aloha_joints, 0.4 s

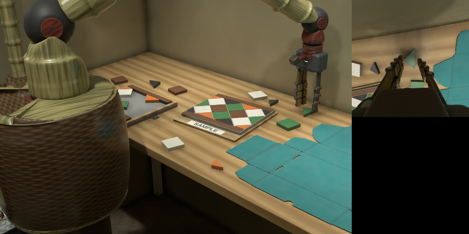R joints 11 63 16 44 0 57 -17, 818 -154 43, 0 0 -100, 10 -99 0, 44. Torso joints 285. Base. Camera -281 -1201 709, 44 79 -43, 86 -51 -5
[0.195, 1.103, 0.283, 0.761, 0.002, 0.989, -0.296, 0.34, 0.285, 0.000, 0.000, 0.000]

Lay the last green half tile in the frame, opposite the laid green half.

[0.193, 1.128, 0.280, 0.745, 0.002, 0.982, -0.287, 0.34, 0.285, 0.000, 0.000, 0.000]
